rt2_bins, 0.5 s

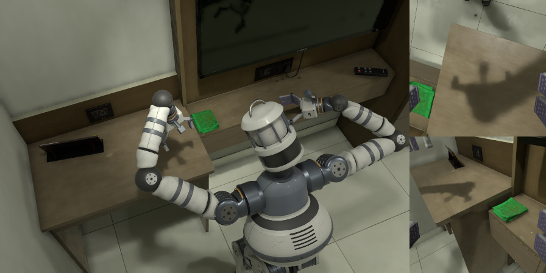R 344 -153 221, 46 81 -36, 84 -53 -13, 120. L 374 274 225, -4 -17 -98, -29 95 -15, 120. Camera -494 500 1462, 55 -21 -81, -37 -93 -1

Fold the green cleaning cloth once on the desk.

0 128 128 128 128 128 128 0 142 99 116 93 147 188 0
